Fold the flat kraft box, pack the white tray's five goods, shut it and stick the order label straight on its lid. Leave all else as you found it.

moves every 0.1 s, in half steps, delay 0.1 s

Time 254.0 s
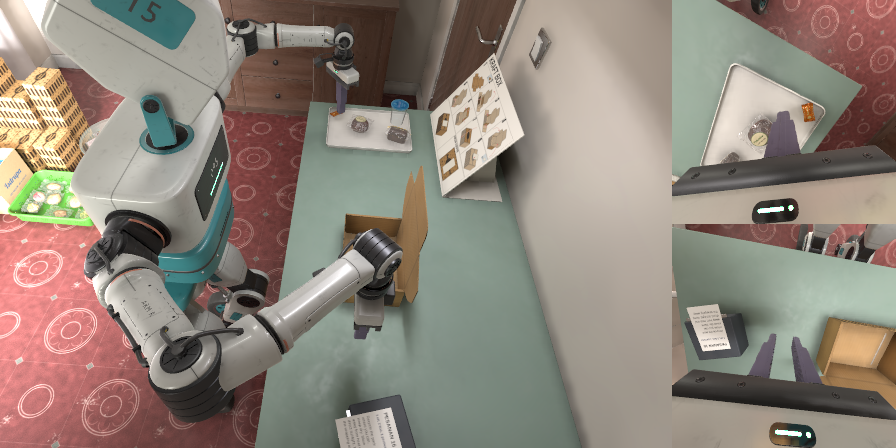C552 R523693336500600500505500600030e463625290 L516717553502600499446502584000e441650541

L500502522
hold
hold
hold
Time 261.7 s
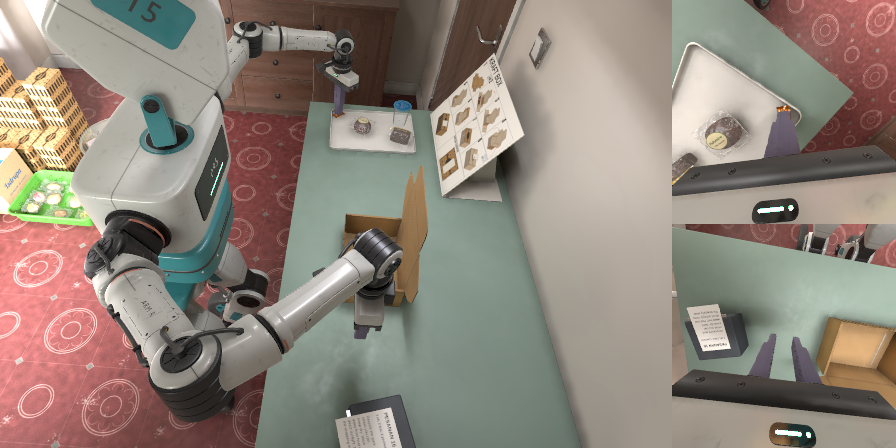C552 R523693336500600500505500600030e463625290 L515727560499600500435500576000e443651540

L510504487
L513504484
L515504484
L515504484
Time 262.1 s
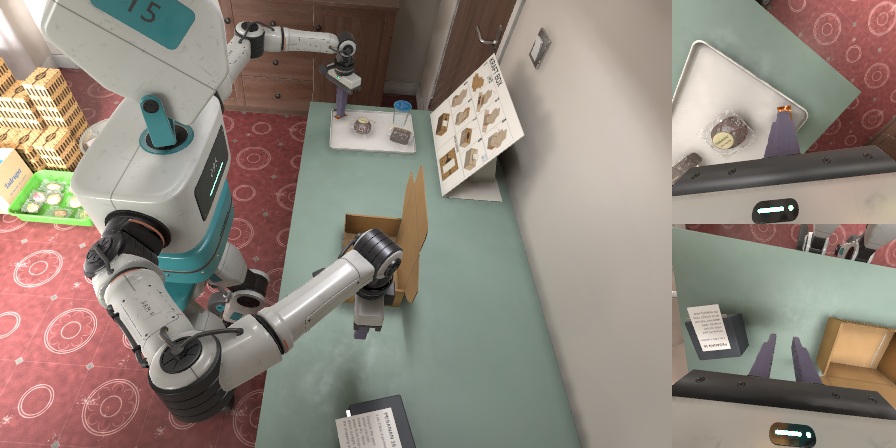C552 R523693336500600500505500600030e463625290 L517727558500600500435500576000e445651540

L512502485500500500513
L505494491
L501484498500500500540
L499478504
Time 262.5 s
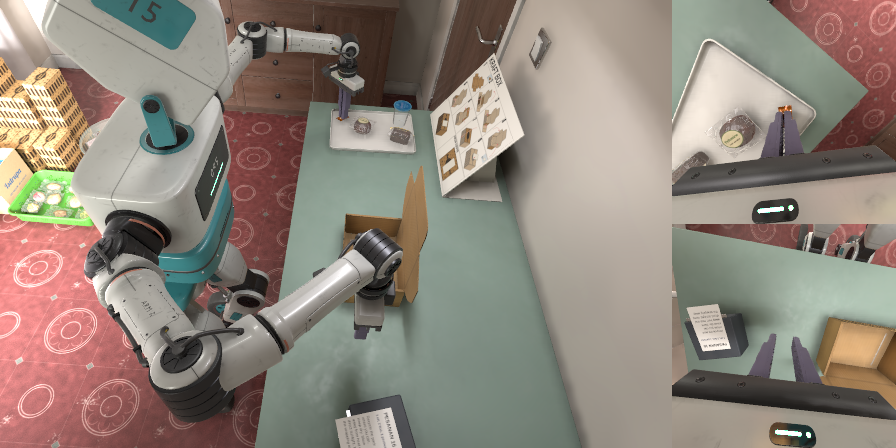C552 R523693336500600500505500600030e463625290 L519726555500600500435499576014e447650539

L497482503
L497490503
hold
hold
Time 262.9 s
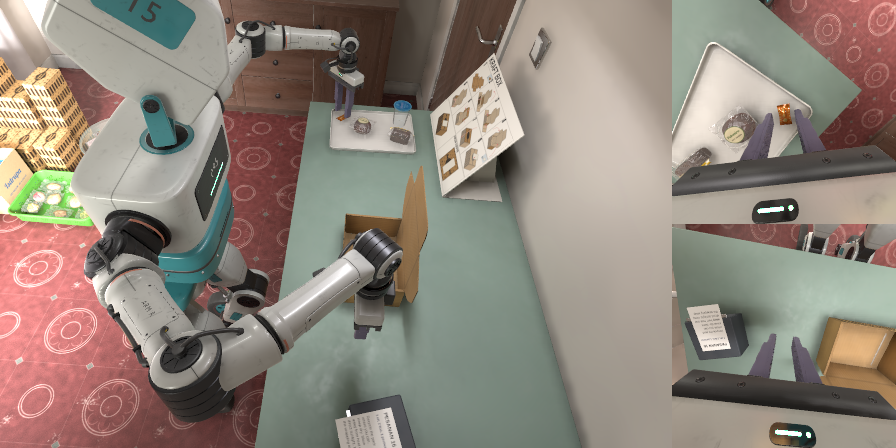C552 R523693336500600500505500600030e463625290 L519723556500600500435500576040e446650540

hold
L499520502500500500503
L499536504
L499530502
L500516500
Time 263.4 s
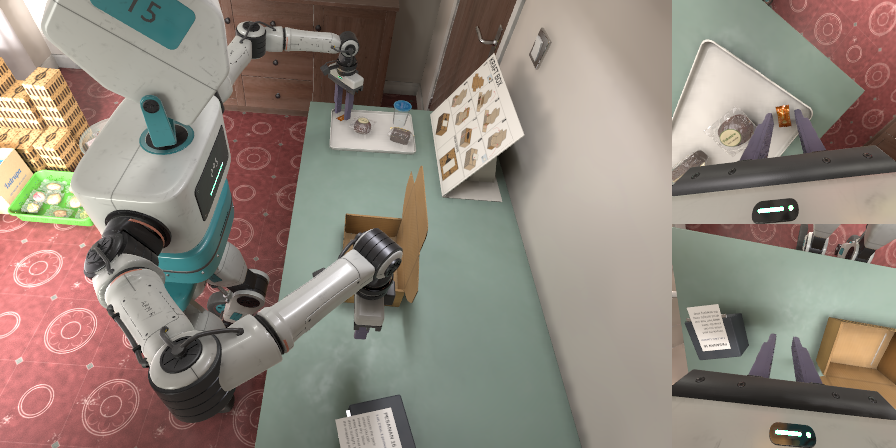C552 R523693336500600500505500600030e463625290 L519727557500600500435500576040e446650539

hold
hold
L502500501500500500496
hold
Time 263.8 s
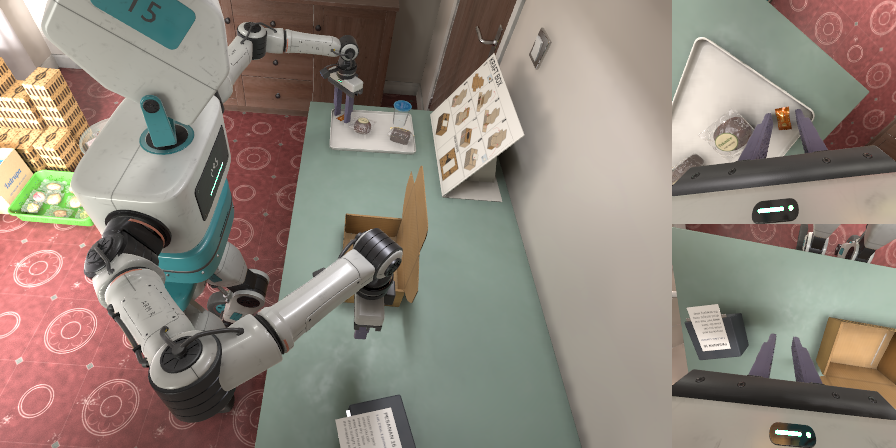C552 R523693336500600500505500600030e463625290 L519729557500600500435500576043e446651539

L500500500
hold
hold
L500500500500500500496
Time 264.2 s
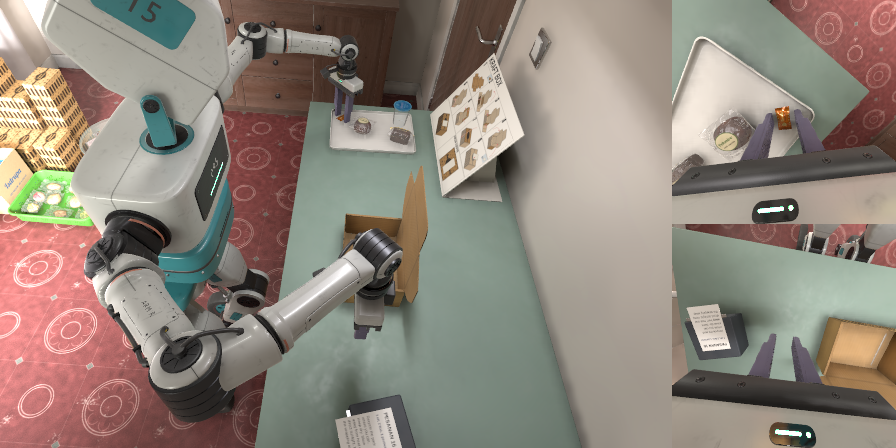C552 R523693336500600500505500600030e463625290 L519729557500600500435500576039e447651539

hold
L500500500500500500496
hold
L500500500500500500496
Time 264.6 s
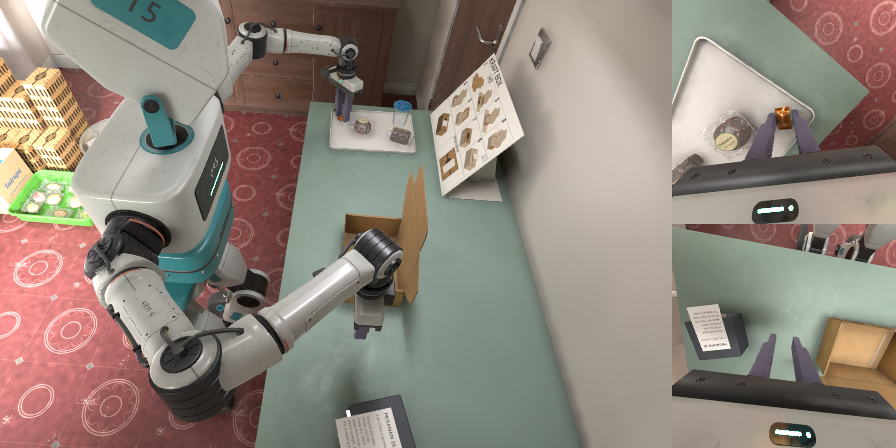C552 R523693336500600500505500600030e463625290 L519729557500600500435500576031e447651539

hold
L500500500500500500496
hold
L500500500500500500496
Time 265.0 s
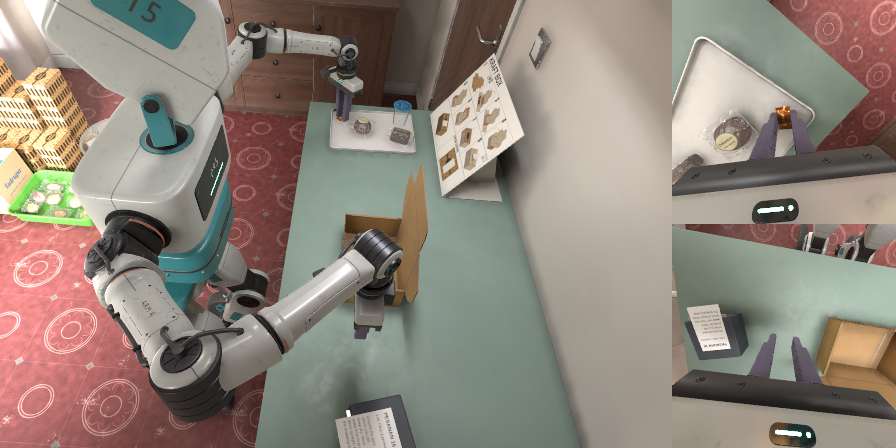C552 R523693336500600500505500600030e463625290 L519729557500600500435500576024e447651539

hold
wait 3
L500486500
L500470496
L502456468500504500500
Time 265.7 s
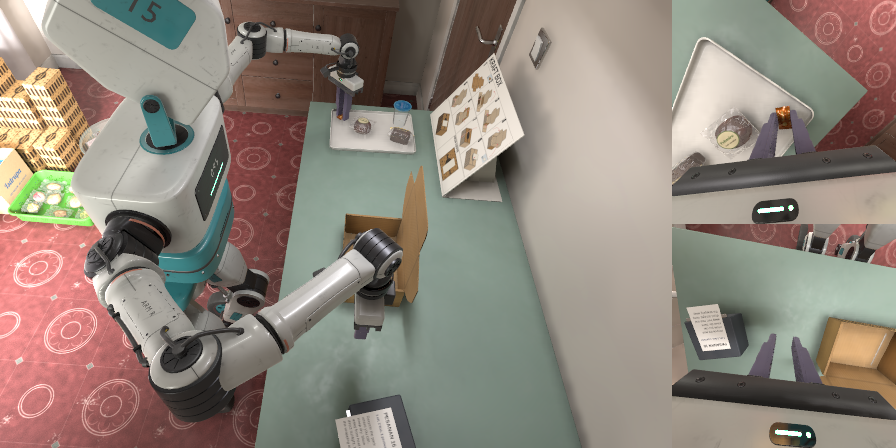C552 R523693336500600500505500600030e463625290 L519727557500600500435500576023e446651539

L506452436500510500500
L506464408500514500500e496490499
L507480389497516501500e506490496
L508486381497518501500e515490495
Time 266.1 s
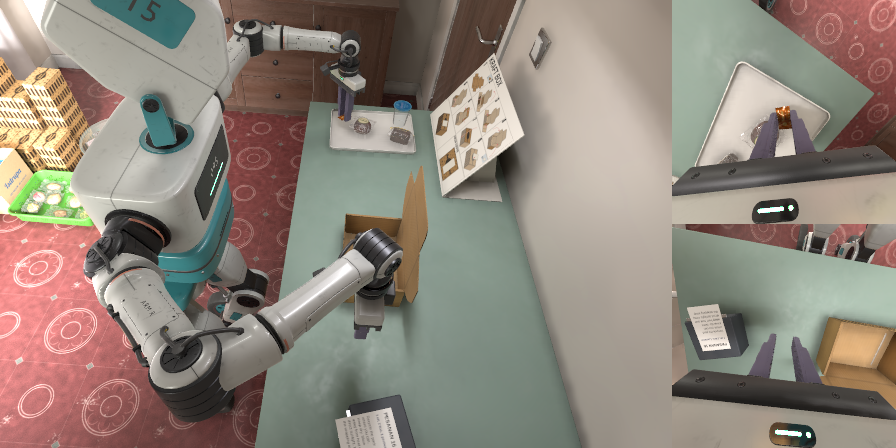C552 R523693336500600500505500600030e464625290 L520718540500600501441499581023e444649540

L509488379497518501500
L507488378497518501500
L506488380497518501500
L508488381500518500500
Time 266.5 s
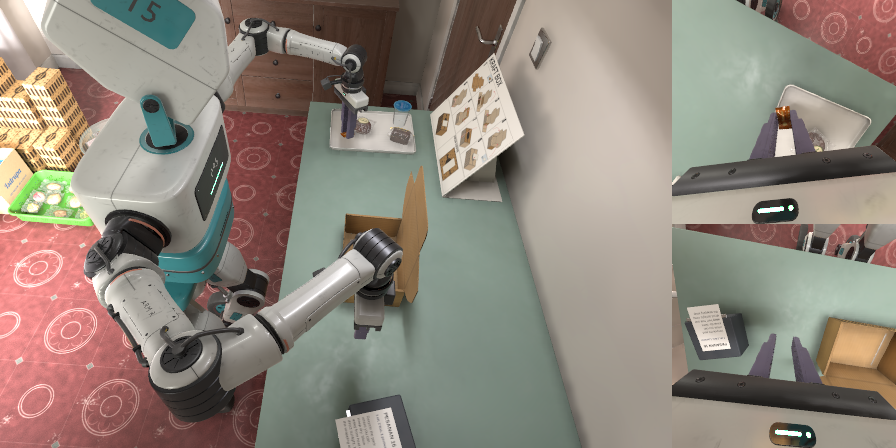C552 R523693336500600500505500600030e464625290 L522715514500600500453500588023e450647538

L508488381500518500500e553476475
L509488379497518501500e560472468
L508488381497518501500
L508488381498518499500
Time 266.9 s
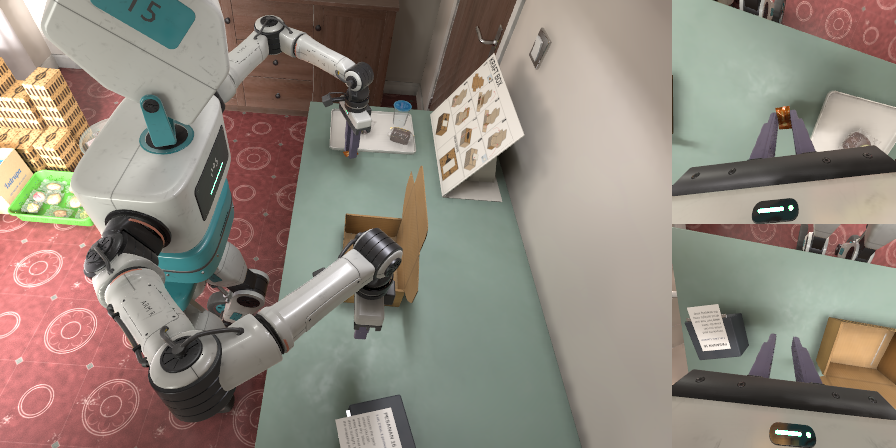C552 R523693336500600500505500600030e464625290 L523713487499600501466499594023e462642532

L508486381498518499500
L508488381498518499500e567474438
L510488381498518499500
L508486381498518499500
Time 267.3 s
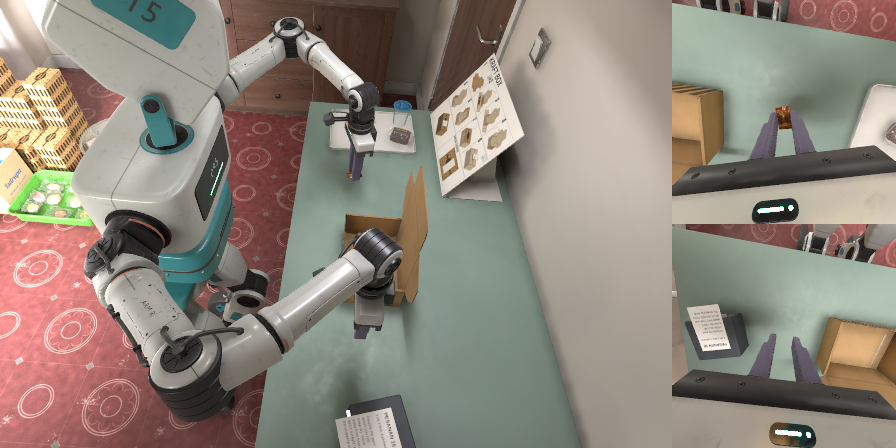C552 R523693336500600500505500600030e464625290 L525710460500600501479499598023e477637520

L508488381497518501500
L508488381498518499500
L508488381498516499500
L507490383498516499500e539486406
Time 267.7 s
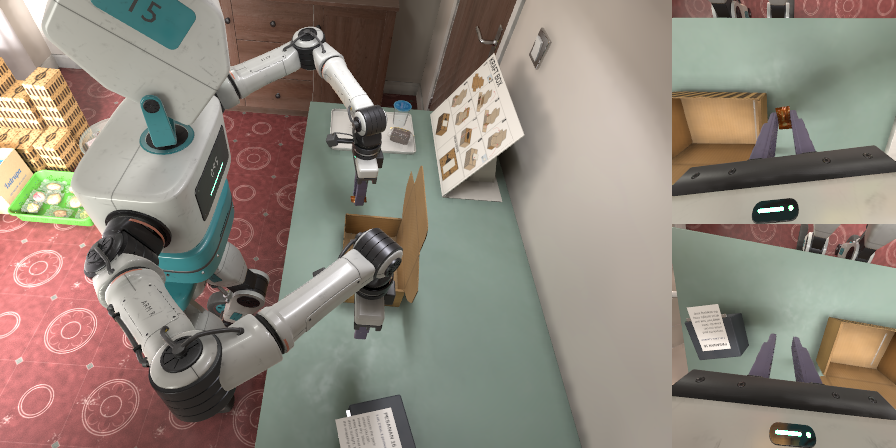C552 R523693336500600499505500600030e464625290 L527707433500600501493499600023e491634502

L508498391498518499500
L507518410498516499500
L504546435498512499500
L504578463
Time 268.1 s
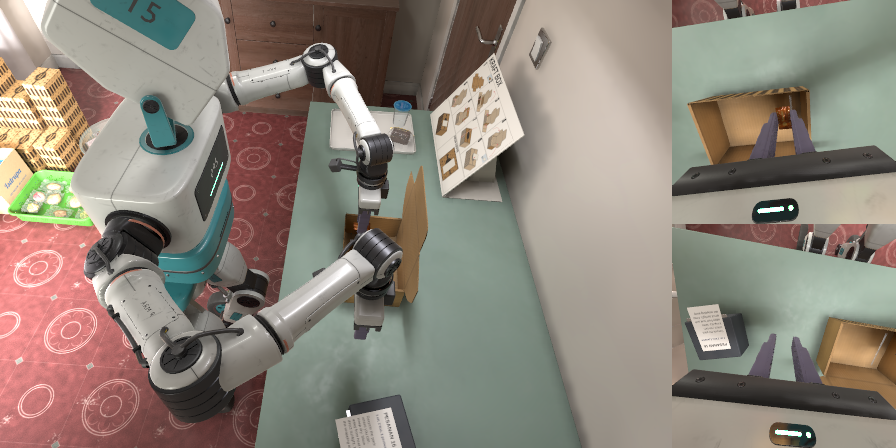C552 R523693336500600500505500600030e463625290 L528709411499600500505500600023e499634481

L502596484499502497500
L501580496
L500552500
L500528500
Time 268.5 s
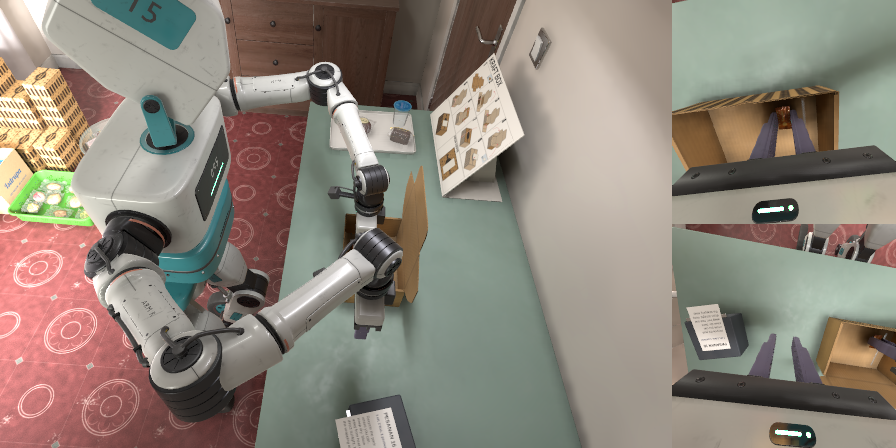C552 R523693336500600500505500600030e463625290 L529727408500600500507500600023e501643476

L500512500500500500510
L500504500500500500509
hold
hold
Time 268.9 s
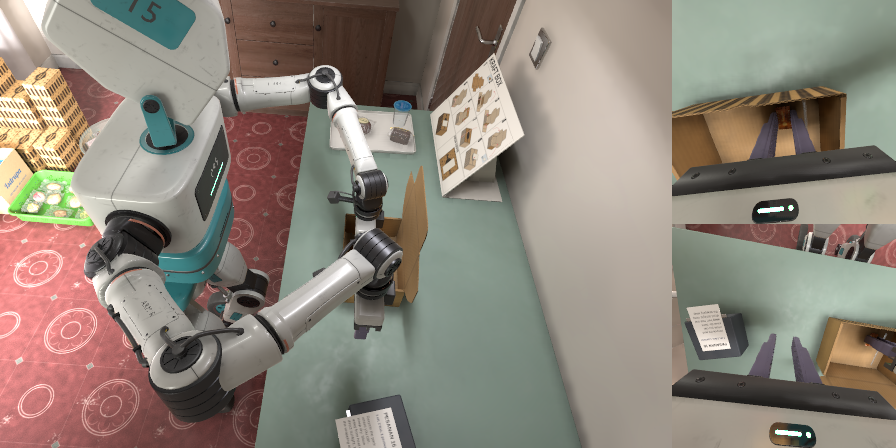C552 R523693336500600500505500600030e463625290 L529729407500600500507500600023e501645476

hold
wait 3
L500450500
L500402504500496500503
L503398520501492498500e488442519
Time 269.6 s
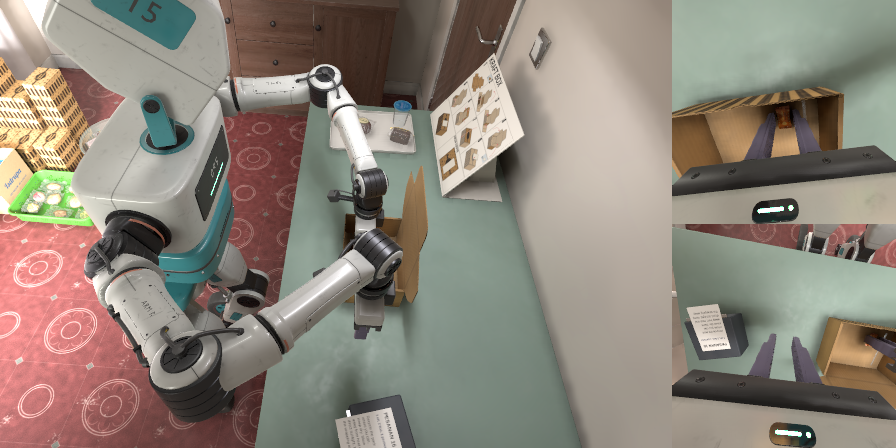C552 R523693336500600500505500600030e463625290 L529725407500600500507500600032e501643476

L504422540501488498511
L509452570501480498500
L512480597501472496508
L515494611501470496500
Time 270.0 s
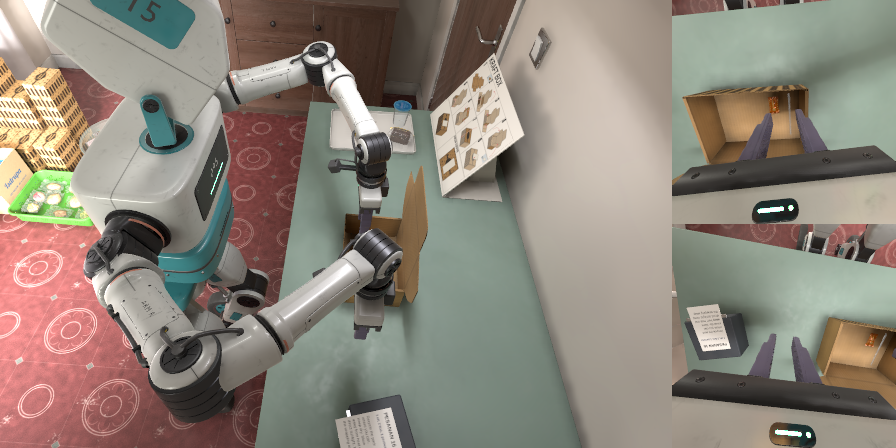C552 R523693336500600500505500600030e463625290 L530707417502600500496500600043e498633485

L515498615501468496508
L513500617501468496500e459500578
L511502616503468497508e454500574
L513502617504468495500e452504569
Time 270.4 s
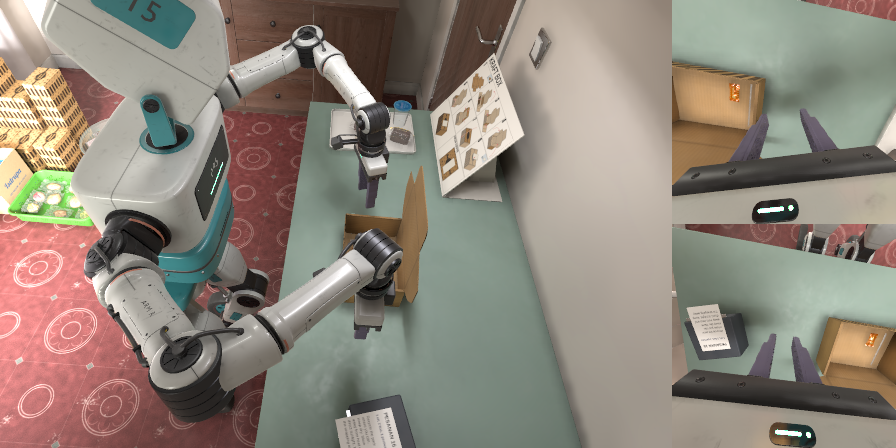C552 R523693336500600500505500600030e463625290 L533707442505600501472500596059e489633504

L510504618504468495504e452510563
L508506617503470497500e449512559
L506508616505470498504e453512550
L506508616506468496500e452514546
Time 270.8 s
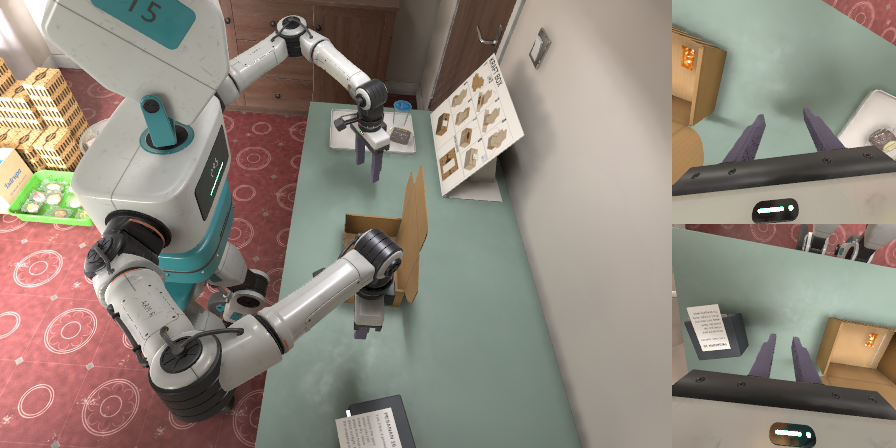C552 R523693336500600500505500600030e463625290 L535708468508600504450500587071e478635519

L504510617506468496504e454516540
L504512617505468498500e456514535
L504512615505468498504
L504510615506468496500
